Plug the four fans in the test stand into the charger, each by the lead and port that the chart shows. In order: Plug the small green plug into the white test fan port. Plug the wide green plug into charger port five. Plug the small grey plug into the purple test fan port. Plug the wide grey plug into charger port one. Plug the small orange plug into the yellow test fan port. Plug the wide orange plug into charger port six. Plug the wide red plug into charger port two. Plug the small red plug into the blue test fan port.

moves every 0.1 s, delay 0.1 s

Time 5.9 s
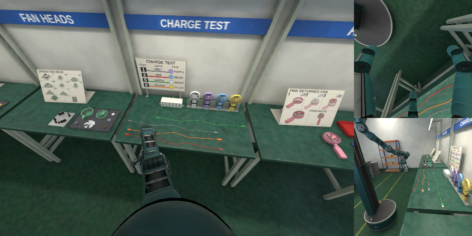C548 R461711338500600500495500600148t500416653i573542653m427542653e479629297 E497548

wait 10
R499503498500498503500t500506500i495497500m505497500
R498506497500495507500t500512500i490494500m510494500
R497508495500493511500t500511500i490494500m510494500
R495508493501492514500t500509500i491495500m509495500
R495508491502491516500t500506500i491495500m509495500
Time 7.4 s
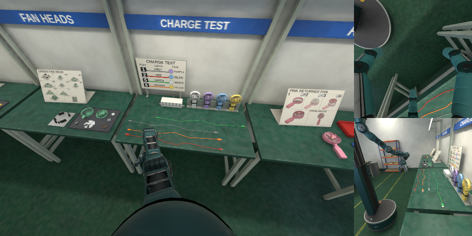C548 R459713337488599500487499599128t500428653i562536653m438536653e482633294 E497548

R495508491502490516500t500505500i491495500m509495500
R495507491502490515500t500505500i491495500m509495500
R496505490503491515500t500507500i491495500m509495500
R496504489503491516500t500508500i491495500m509495500
R496503489504490516500t500508500i490494500m510494500
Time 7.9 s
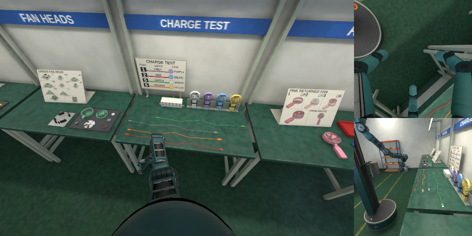C548 R456717331457590499470487595098t500439653i548528653m452528653e488639287 E497548

R496501488504490515500t500508500i490494499m510494499
R497501487504491514500t500508500i490494495m510494495
R497500489505491513500t500508500i490494489m510494489
R498499490505492512500t500509499i489494485m511494485
R499499492503494509500t500512494i490494489m510494489
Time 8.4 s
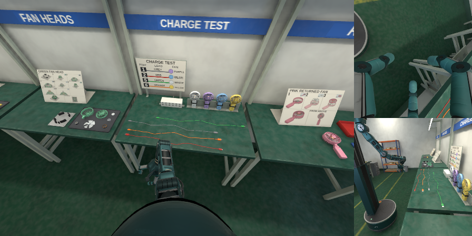C548 R453717325436576497460470586063t500452653i531518642m469518642e492644280 E497548

R499499493502496506500t500512489i491495494m509495494
Rt500511486i491495498m509495498
R500500499501500501500t500511489i490494499m510494499
R500500500t500509494i495497500m505497500
Rt500507498i496497500m504497500
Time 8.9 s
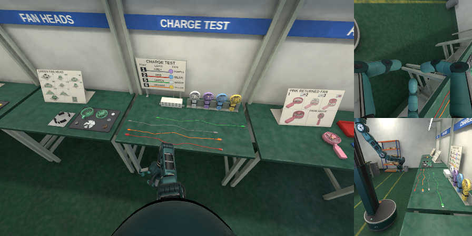C548 R453716323431573497459465584030t500471637i518510636m482510636e493645278 E497548

Rt500505500
Rt500505500
Rt500505500
Rt500506500 B502500500
Rt500502500 B511500502
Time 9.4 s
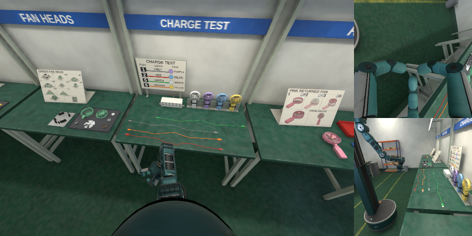C548 R453716323431573497459465584022t500479636i516509636m484509636e493645278 E497548

Rt500503498i495497497m505497497 B524500504
Rt500501500i499500500m501500500 B537500506
Rt500503499i497498498m503498498 B548500507
Rt500501501i502501501m498501501 B556500509
Ri502501501m498501501 B561501510
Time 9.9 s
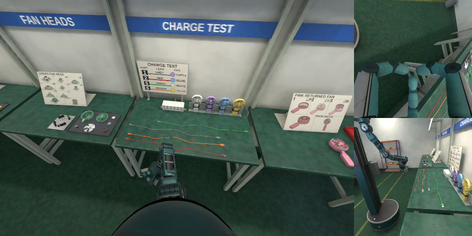C548 R453716323431573497459465584016t500482636i513508635m487508635e492645282 E497548

B563501511
B563501509
B559500508
B552500507
B543500507
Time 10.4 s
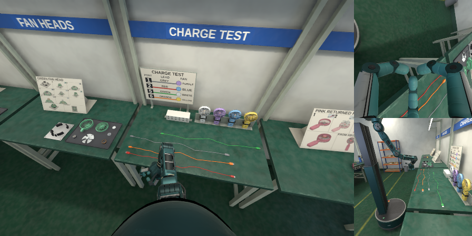C548 R453717322432573496459466584019t500482636i515509636m485509636e493645277 E497548

B531500506
B518500503
B508500500
B510500494
B521500486
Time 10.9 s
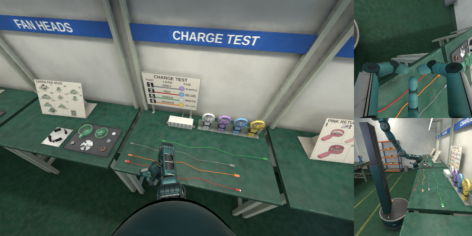C548 R453716323432573496459465584019t500482636i515509636m485509636e493645279 E497548

B535499479
B546499473
B555499469
R501501504 B560498465
B563498462
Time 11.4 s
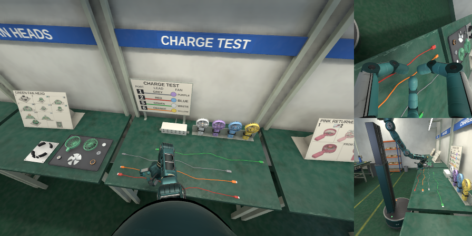C548 R453716322432573497459465584019t500482636i515509636m485509636e494645281 E497548

B562498464
B559498466
B553498469
B544499475
B532499483
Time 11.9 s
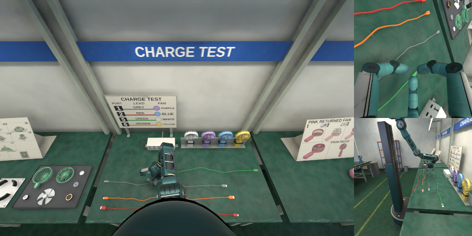C548 R453716322431573496459466584019t500482636i515509636m485509636e493645279 E497548

R499499496 B519500490
hold
hold
hold
hold
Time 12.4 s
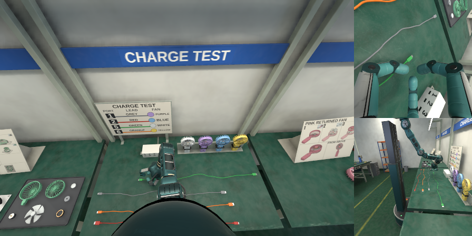C548 R453716323431573496459465584019t500482636i515509636m485509636e493645279 E497548

hold
hold
R500504500e500503500
R500510499e500511500
R500517499e500519500
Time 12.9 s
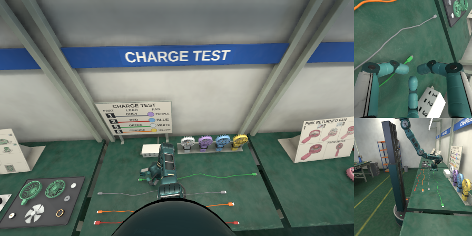C548 R453717322431573496459465584019t500482636i515509636m485509636e493646278 E497548

R500520500e500522500
R500518501e500519499
R500512501e500513500
hold
hold
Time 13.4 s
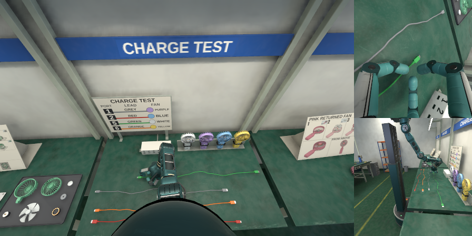C548 R453716323431573496459465584019t500482636i515509636m485509636e493645278 E497548

R500500499
hold
hold
R492503501500500496500
R484506501500500492500
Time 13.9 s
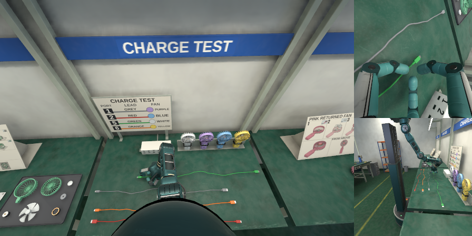C548 R453717323432573497459466584019t500482636i515509636m485509636e492645278 E497548

R481507502500501491500
R483508502501501491500
R486509501501500491500
R489509501500500491500
R494509501
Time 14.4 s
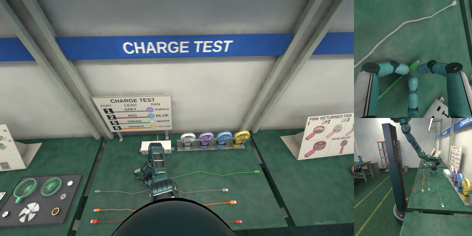C548 R444722324447584497454473584019t500482636i515509636m485509636e484642282 E497548

R498509500
R500507500
R501504500t500503500i498499500m502499500
R502503500t500505500i496498500m504498500
R502504500t500505500
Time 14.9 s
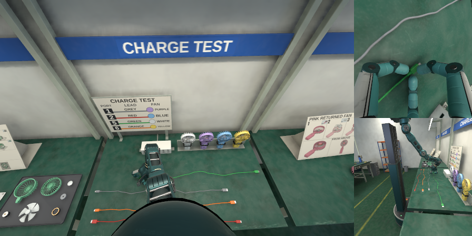C548 R443724324447585498453473584017t500483636i515508636m486508636e483640285 E497548

R502503499t500504500i496498500m504498501
Rt500504500i496498500m503498501
Rt500504500i496498500m504498500
Rt500504500i496498500m504498500
R500503497t500499500i496498500m499500500
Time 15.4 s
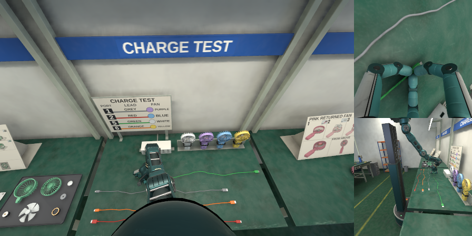C548 R444725325448585498453473584005t500490637i509505636m490506637e483640285 E497548

Rt500501499i499500500m501499499
Rt500505496i495497496m507496495
Rt500510493i490494491m512493490
R500501497t500513490i487493488m516491486
R501498498499502500500t500512491m515491487
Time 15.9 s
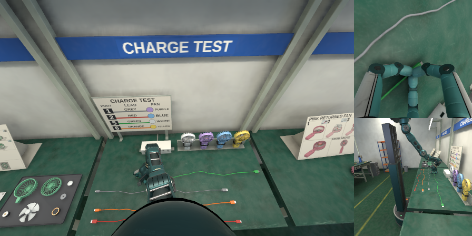C548 R444725324448585498453473584001t500490636i505503634m491505636e483641284 E497548

R504492499499507502500i488493490
R508485501500513504500t500511493i490494492m513492489
R513482502500517505500t500509493i491495493m512493490
R516483502500517505500t500511493i490494492m513492489
R511490502500511503500t500512491i488493490m515491487
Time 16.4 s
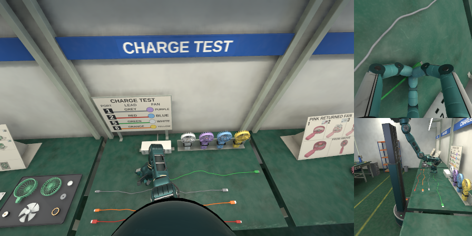C548 R448718325444583509473472592001t500490637i505503635m491505637e490647274 E497548

hold
R499500501t500511492i489494491m514492488
Rt500509493i492495493m512493490
hold
hold
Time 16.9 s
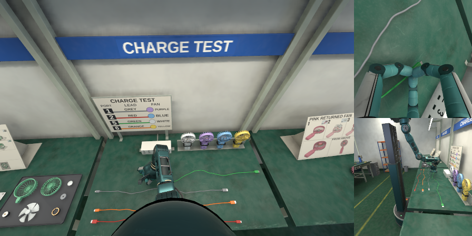C548 R450717326444582512479471593001t500490637i505503635m491505637e491648272 E497548

R501489501501501501500t500510493i491495493
R502480503502502502500i491495492m513493490
R504486509504507504500
R507497515507511506500t500512492i489494491m514492488
R509504519508513507500t500511493i490494492m513492489
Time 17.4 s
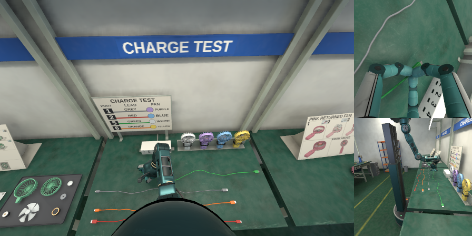C548 R451711329441578520487466593001t500490637i505503635m491505637e493650269 E497548

R510507520508514507500
R510508519508515508500
R511506518508515508500t500511492i489494491m514492488
R512503518507515508500
R514500518505515508500i490494491m513492489
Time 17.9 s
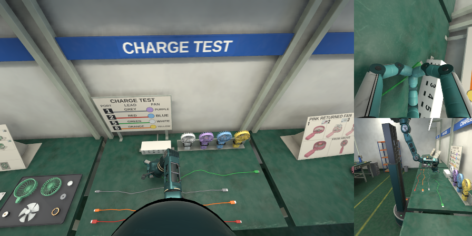C548 R457714341441564549520453586001t500491637i505503635m491505637e497651264 E497548

R517496517504516508500
R519492516502516507500
R522486515500516506500
R526479513498517506500
R531474510496517505500
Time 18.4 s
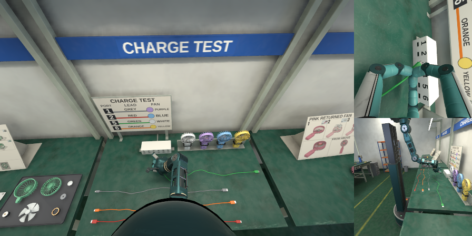C548 R467709349449556566547454575001t500491637i505503635m491505637e500652260 E497548

R535471507494517503500i489494491m514492488
R539471505494516501500t500513490i488493489m516491486
R542475502494516499500t500514489i486492487m517490484
R546482501496516498500m518490484
R548488501499517498500
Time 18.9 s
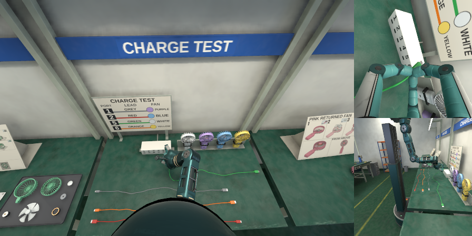C548 R491694352472562573572463559000t500491637i505503635m491505637e503653257 E497548

R549496500503517498500
R547503500505516498500
R542507500506514498500
R533507502506511499500
R519505509504507499500t500513490i487493489m516491486
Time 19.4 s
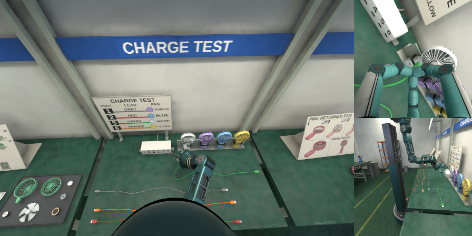C548 R515695353494556582584458535000t500491637i505503635m491505637e504654252 E497548

R507502515t500512491i489493490m515492487
R501500512500501500500t500511492i490494492m513492489
hold
hold
hold
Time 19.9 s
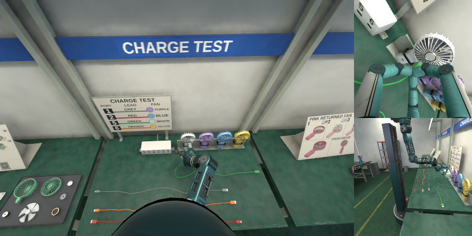C548 R517696357496556583584457532000t500491637i505503635m491505637e505653255 E497548

hold
hold
R500502501
R500508501e500507500
R500515500e500516500
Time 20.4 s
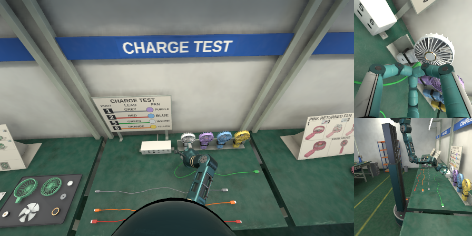C548 R517696357496556583584457532000t500491637i505503635m491505637e505654255 E497548

R500522500e500521500
R500527500e500521500
R500524500e500521500
R500521500e500521500
R500519500e500521500
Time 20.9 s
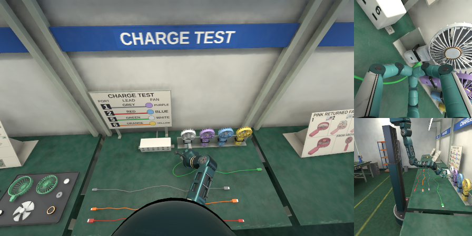C548 R517697357496555583584457532000t500491637i505503635m491505637e505653255 E497548

R500520500e500521500
R500520500e500521500
R500516500e500521500
R500508500e500514499
hold
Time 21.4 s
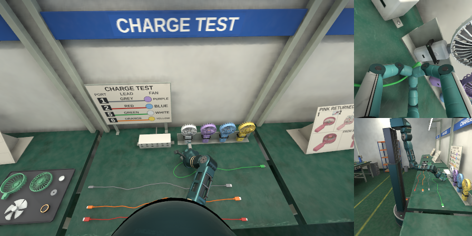C548 R517696357496556583584457532000t500491637i505503635m491505637e505653255 E497548

hold
hold
hold
R500501505
R499502510501501499500
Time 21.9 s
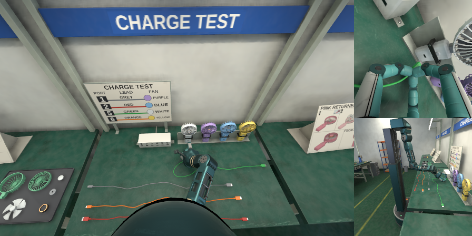C548 R517696358496556583584457532000t500491637i505503635m491505637e506653256 E497548

R499502512
R499502511
R500501509
R500500506
R500499502501500500500
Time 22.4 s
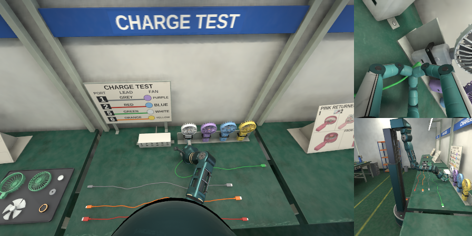C548 R517697363498555584584456531000t500491637i505503635m491505637e507652260 E497548

R500497501
R500495500i490494491
R500494501501500500500i489494491m514492488
R500493501t500513490i488493488m516491486
R500493502t500514489i486492487m517490484
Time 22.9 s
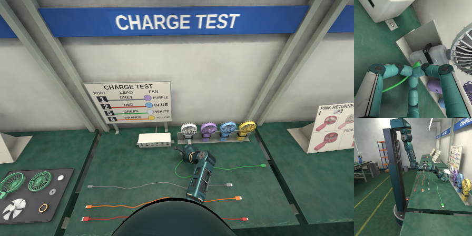C548 R516694363498554584584456530000t500491637i505503635m491505637e506652259 E497548

R500496502501500500500i486492486m518490484
hold
R500498502
hold
Rt500516487i483490483m520488480
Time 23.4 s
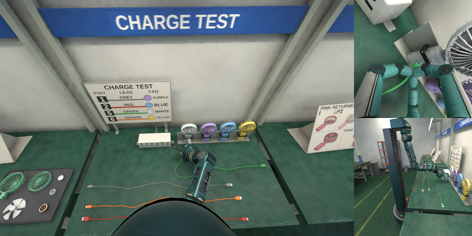C548 R516693363498554584584456530000t500491637i505503635m491505637e506652259 E497548

R500499503t500519484i481489479m523487476
Ri480489478
R499499505
R499499506m524486475
R499498507
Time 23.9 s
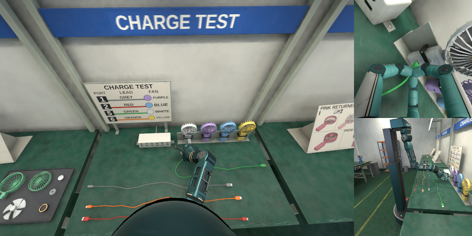C548 R516694363498554584584456530000t500491637i505503635m491505637e506652260 E497548

R499499509
R500499510
R500499511
R499498512m524486476
R499497513
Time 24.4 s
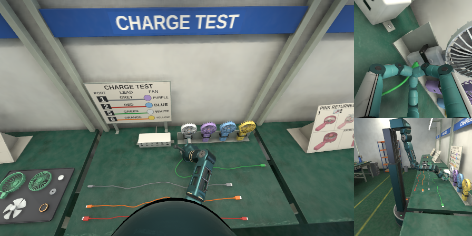C548 R516694365498554584585456530000t500491637i505503635m491505637e507652262 E497548

hold
hold
R500498506
R500498503
R500499501
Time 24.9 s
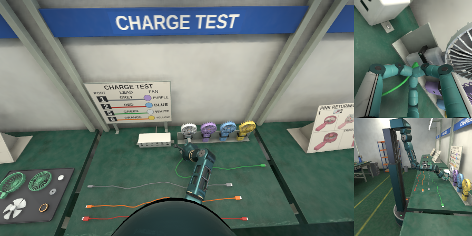C548 R516694365498554584584456530000t500491637i505503635m491505637e507652261 E497548

R500499499
R500499497
R499500497
R499500497
hold
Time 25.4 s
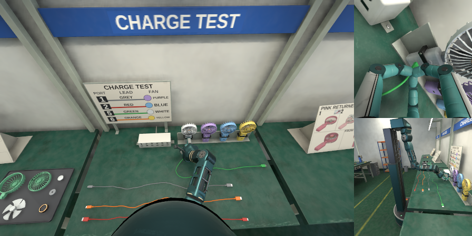C548 R517694364498553585584455530000t500491637i505503636m491505638e506652259 E497548

R500500497500500500500
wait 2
Rt500514488i486492485m518490482
R500500498t500503495i498499495m506497493
R500499497t500494499i508504500m496502498
R500498496t500493500i509505501m495503499
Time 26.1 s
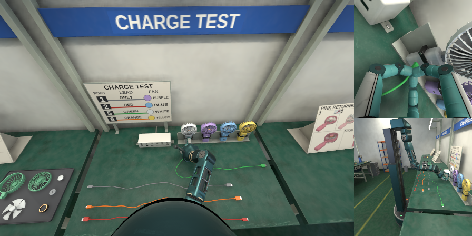C548 R517693364498553585584455530002t500489636i506503634m491505636e507652259 E497548

R499498495t500493500m494503500
R500497495t500497500
R500495494m499501500
R501493492t500501500
R501491488
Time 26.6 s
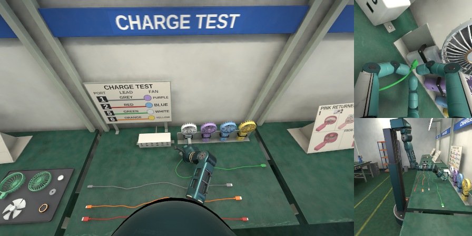C548 R517691361498553585584455530016t500483636i514508636m486508636e506653257 E497548

R501490483t500499500i502501500m499501500
R503490480500502500500
R508490480499504501500
R518494485498509502500
R528499490497514503500
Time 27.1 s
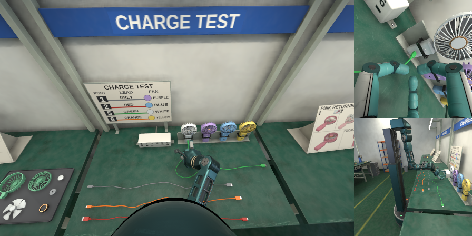C548 R521686351503554584587457525019t500482636i515509637m485509636e503654250 E497548

R533502493496516504500
R535502493496517504500
R535502493496517504500
R534502493496518504500
R534502493496518504500
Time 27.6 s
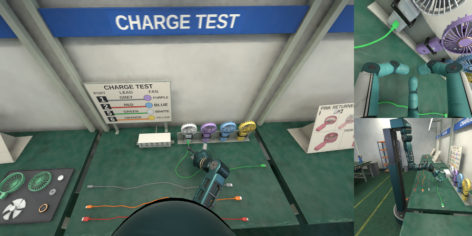C548 R540688347524561575594465499019t500482636i515509637m484509636e505654250 E497548

R535501493496517504500
R535501493496517504500
R534502493496517504500
R535501493496518503500
R535501493496518503500
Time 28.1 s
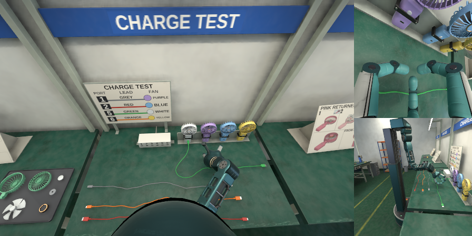C548 R561689342542570558590472468019t500482636i515509637m484509636e509653253 E497548

R534501494496517504500
R535502493496517504500
R536502493496517504500
R535502493495517504500
R535501494495517504500
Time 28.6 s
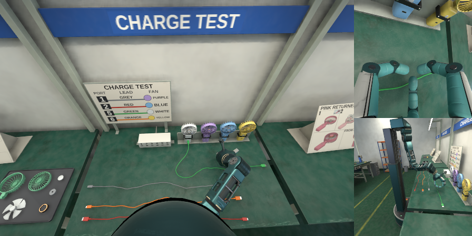C548 R580690338552577537578475443019t500482636i515509637m484509636e517650259 E497548

R535501494496518504500
R535502493496518503500
R534502493496517503500
R534501493496516504500
R533501494496516504500
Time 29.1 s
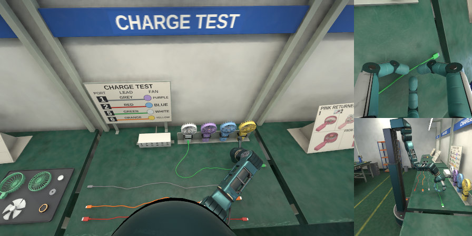C548 R600691333554583514559475423019t500482636i515509637m484509636e529644267 E497548

R529501495497514503500
R524502495497511502500
R515506497498508501500
R507509499499504501500
R502507499
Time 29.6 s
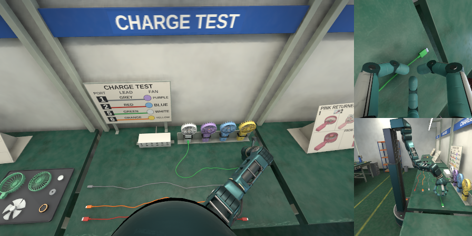C548 R608694331552585502547473416019t500482636i515509637m484509636e536638272 E497548

R501503500
hold
hold
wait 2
R510502500501501500500
R520505500
